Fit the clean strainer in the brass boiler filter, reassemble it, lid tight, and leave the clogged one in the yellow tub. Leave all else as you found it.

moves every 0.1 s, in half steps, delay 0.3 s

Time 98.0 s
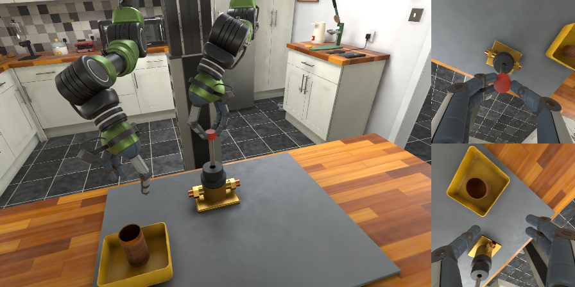C531 R448587357493600504415492553077t500453645i512546646m488546646e433525451 L495576388500600502419501441019t500519645i512483646m488483646e523521484

L502570504
L502576504
L501572505
L501556505
L501538505
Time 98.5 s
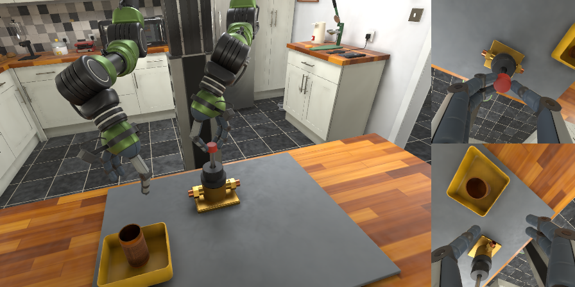C531 R448587357493600504415492553077t500453645i512546646m488546646e433525451 L495589388500600502419501441019t500519645i512483646m488483646e523520483

L502520504
hold
hold
hold
L502496504500498500500t500483493i500515494m500515494
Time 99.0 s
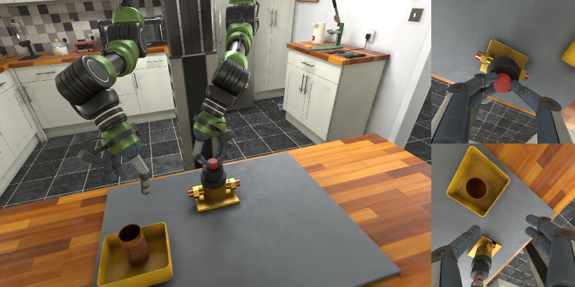C531 R448587357493600504415492553077t500453645i512546646m488546646e433525451 L495598388500600502419501441019t500519645i512483646m488483646e522517480

Lt500494498i500505498m500505498
Lt500501500i500499500m500499500
L501490505t500502500i500498500m500498500
L501476505t500503500i500497500m500497500
L502456504500502500500t500503500i500496500m500496500
